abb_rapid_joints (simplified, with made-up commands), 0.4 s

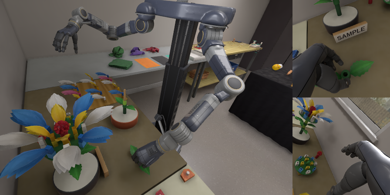R joints 84 72 -65 93 94 -62 -25, 519 -382 365, 31 15 -94, 85 40 34, 96, tips 15 -12 123, 21 106 124, 4 106 125, -13 107 122, -28 104 102. L joints 40 59 -95 48 110 -37 -28, 604 180 40, -14 -35 -93, -93 38 0, 21, tips 15 -22 125, 16 -72 126, 6 -43 74, -10 -41 66, -21 -39 60. Torso joints 679. Base. Camera 925 376 625, -70 -43 -57, -57 82 9
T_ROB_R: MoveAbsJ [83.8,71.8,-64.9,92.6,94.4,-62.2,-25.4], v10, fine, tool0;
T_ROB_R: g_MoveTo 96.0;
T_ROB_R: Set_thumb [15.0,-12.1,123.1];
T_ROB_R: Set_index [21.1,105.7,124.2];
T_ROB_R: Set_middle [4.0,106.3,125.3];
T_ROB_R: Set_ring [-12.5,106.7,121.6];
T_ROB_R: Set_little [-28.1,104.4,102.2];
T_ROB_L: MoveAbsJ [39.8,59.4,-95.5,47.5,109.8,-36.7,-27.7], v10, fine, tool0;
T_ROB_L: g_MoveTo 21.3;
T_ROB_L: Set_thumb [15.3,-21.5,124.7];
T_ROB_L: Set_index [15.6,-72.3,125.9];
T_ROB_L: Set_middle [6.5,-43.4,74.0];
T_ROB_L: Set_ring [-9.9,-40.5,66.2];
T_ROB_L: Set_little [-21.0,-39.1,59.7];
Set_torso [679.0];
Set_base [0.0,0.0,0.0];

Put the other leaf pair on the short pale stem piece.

T_ROB_R: Set_thumb [14.9,-12.0,123.1];
T_ROB_R: Set_index [21.1,105.6,124.2];
T_ROB_R: Set_ring [-12.6,106.7,121.6];
T_ROB_L: MoveAbsJ [37.5,56.1,-92.6,42.4,110.6,-36.6,-33.0], v80, fine, tool0;
T_ROB_L: g_MoveTo 0.0;
T_ROB_L: Set_thumb [15.3,-30.8,124.8];
T_ROB_L: Set_index [15.7,-60.6,126.0];
T_ROB_L: Set_middle [6.5,-43.2,73.7];
T_ROB_L: Set_ring [-9.9,-40.6,66.3];
T_ROB_L: Set_little [-20.7,-39.1,59.8];
Set_base [0.0,0.1,0.0];
